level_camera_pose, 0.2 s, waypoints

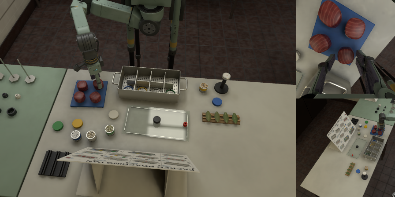R -246 878 718, 0 100 0, -42 0 91, 60. Base. Camera 933, 0 82 57, 100 0 0
R439720430500600500458500591060 B500500500

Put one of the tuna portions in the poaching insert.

R439720430500600500459500591043
